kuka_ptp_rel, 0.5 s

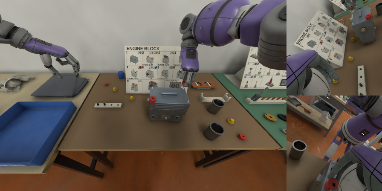R joints 139 17 -131 47 145 -114 -151, 537 -195 998, -2 -1 -100, -99 13 2, 19, tips 14 29 124, 24 61 125, 6 63 125, -10 43 56. L joints 127 67 -82 83 116 -77 -44, 537 322 1042, 0 0 -100, -50 86 0, 38, tips 15 -21 124, 23 -73 126, 7 -74 125, -10 -40 66. Torso joints 382. Base. Head 0 45. Camera 183 0 1264, 71 0 -71, 0 -100 0

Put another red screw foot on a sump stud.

R: PTP_REL {A1 -3.09, A2 1.96, A3 6.20, A4 2.35, A5 -5.43, A6 0.53, A7 2.93}
R: GRIP(3.6)
R: SET_thumb({thumb_x 1.1, thumb_y 0.0, thumb_z -0.1})
R: SET_middle({middle_x -0.7, middle_y -0.2, middle_z -0.9})
